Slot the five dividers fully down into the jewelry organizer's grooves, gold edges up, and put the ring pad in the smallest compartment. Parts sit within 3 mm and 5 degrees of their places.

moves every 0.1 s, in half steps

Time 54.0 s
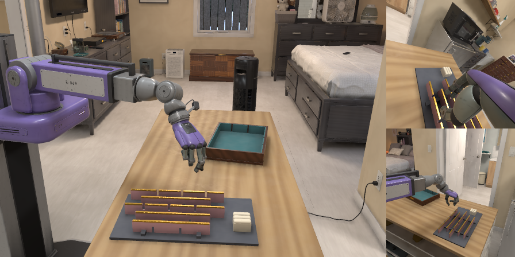C521 R505630495501600500554500416024t515525622i523565623m506565623r491532578l482532571e464578526

R465534495500542503500t500505500
R466526497501542502500t500501500i500499500
R466516497500544500500t500505498i500497499m500497499r500499498l501500499
R468508496500542500500t500503500i501500500m501500500r500499500l500501500
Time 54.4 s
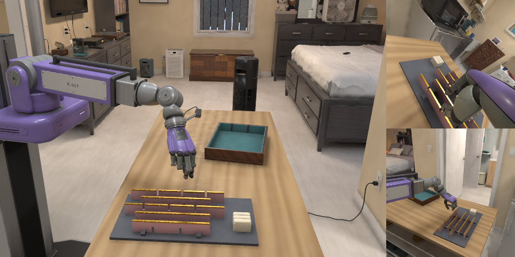C521 R499634495501600500529500404016t515531622i523562623m506562623r492531578l482532570e464582529

R468504496498542501500i500501500
R468506496500538503500m500501500l500500501
R472508498501536502500
R476514497500530500500
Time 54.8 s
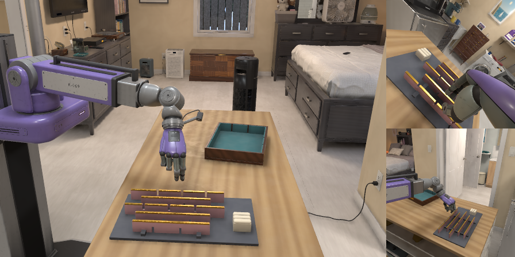C521 R494636494500600500507500400017t515532622i523564623m506563623r492531579l481532571e465584531

R480518497500524500500r500500499
R486522498498516501500
R492522499501510502500
R496516501
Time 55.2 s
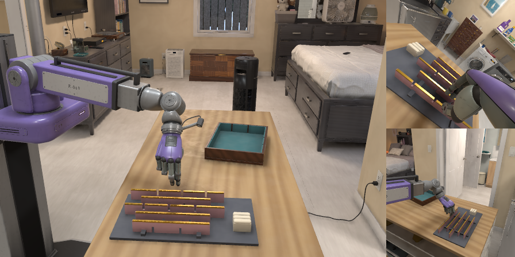C521 R491640494500600500494500400017t515532622i523564623m506563623r492531578l481532571e466587531

R497508500
hold
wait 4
R499496498
hold
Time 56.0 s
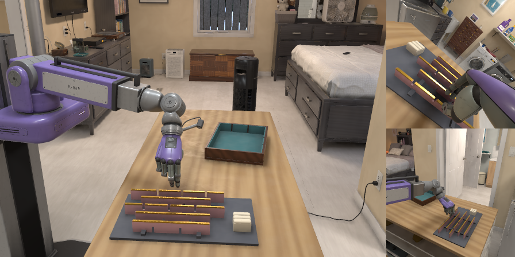C521 R491641494500600500494500400017t515532622i523564623m506563623r492531578l481532571e466588531

hold
hold
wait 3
R500520500
R501540502
